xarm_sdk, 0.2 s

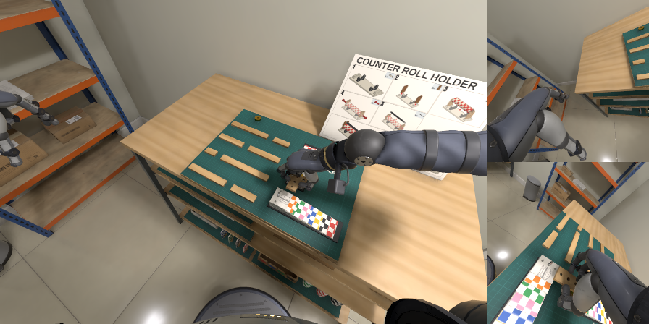R 431 -169 76, 0 0 -100, 58 81 -1, 13, tips 17 27 107, 18 66 108, 7 45 63, -10 41 57, -22 41 51. L 449 414 271, 0 0 -100, -100 0 0, 96, tips 15 12 123, 23 -106 124, 6 -106 125, -10 -40 67, -21 -39 60. Base. Head -3 51. Camera 126 -4 562, 63 -4 -78, -6 -100 0
right.set_servo_cartesian([430.8, -169.3, 76.1, -179.7, 0.0, 144.5])
right.set_gripper_position(117)
right.move_thumb(17.5, 26.9, 106.6)
right.move_index(18.0, 65.6, 108.0)
right.move_middle(6.6, 44.6, 63.1)
right.move_ring(-10.3, 41.0, 56.7)
right.move_little(-21.6, 41.0, 51.3)
left.set_servo_cartesian([448.9, 413.9, 270.8, 179.9, 0.2, -89.9])
left.set_gripper_position(850)
left.move_thumb(15.1, 12.3, 123.0)
left.move_index(23.2, -105.6, 124.3)
left.move_middle(5.9, -106.2, 125.3)
left.move_ring(-9.9, -40.0, 66.5)
left.move_little(-21.0, -39.1, 60.0)
base.move(0.0, 0.0, 0.0)
head.move(-3.4, 51.1)

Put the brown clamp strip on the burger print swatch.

right.set_servo_cartesian([414.0, -133.0, 75.0, -180.1, -0.3, 145.5])
right.set_gripper_position(0)
right.move_thumb(17.8, 29.5, 104.6)
right.move_index(18.7, 60.4, 106.2)
right.move_middle(6.6, 45.5, 62.2)
right.move_ring(-10.1, 43.0, 55.8)
right.move_little(-21.6, 41.9, 50.4)
left.set_servo_cartesian([449.0, 414.0, 270.6, 179.9, 0.1, -89.9])
left.move_thumb(15.0, 12.0, 123.1)
left.move_index(22.6, -105.6, 124.2)
left.move_middle(5.5, -106.2, 125.3)
left.move_ring(-9.9, -40.2, 66.3)
left.move_little(-21.4, -39.2, 60.2)
